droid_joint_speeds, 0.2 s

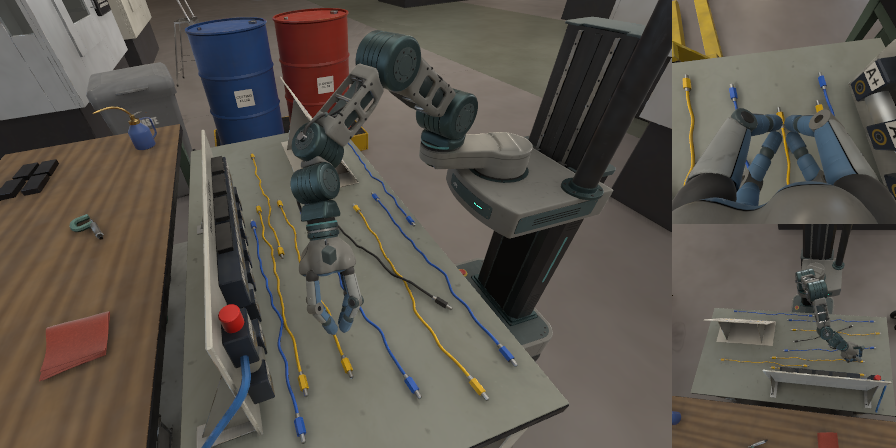R joints 19 -40 45 89 -38 20 94, 624 311 96, 8 65 -76, 64 -62 -46, 14, tips 0 -16 157, 15 0 158, 0 17 157, -17 0 157. Torso joints 583. Base. Camera 693 653 632, -18 -74 -65, -96 28 -6

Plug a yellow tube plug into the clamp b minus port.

[-0.08, 0.40, 0.34, -0.47, -0.07, 0.04, 0.12, 0.96, 0.000, 0.013, 0.000, -0.007, 0.000, 0.000, 0.000, -0.012, 0.000, 0.012, 0.000, 0.000, 0.000, 0.000, 0.000, 0.00]
